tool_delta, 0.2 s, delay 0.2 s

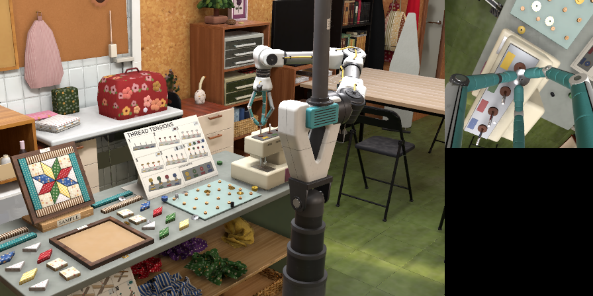R 176 663 2303, 0 100 0, -72 0 69, 16, tips 0 -10 199, 14 8 199, -14 8 198. Base. Camera 1717, 0 32 95, 100 -1 0

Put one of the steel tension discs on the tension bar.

R499500511500500500485t500508498i487493495m511494496 B500500500
